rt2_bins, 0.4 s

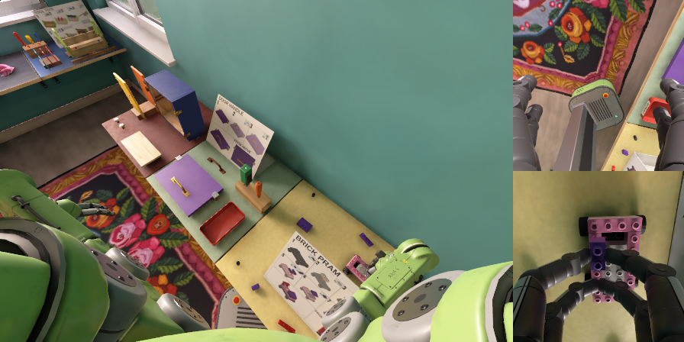R 267 -446 83, 0 0 -100, -71 70 0, 9, tips 19 -12 145, 18 12 145, -18 4 142, -18 -5 142. L 269 551 328, 0 0 -100, 90 -44 0, 126, tips 18 74 147, 18 -74 147, -18 -74 147, -18 74 147. Base. Camera 103 6 955, 56 4 -82, 8 -100 0

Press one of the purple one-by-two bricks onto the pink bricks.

0 129 127 125 128 127 131 255 128 127 129 128 128 129 128 129 129 128 127 128 128 128 128 128 128 128 0 128 128 128 128 128 128 128 128 128 128 128 128 128 128 128
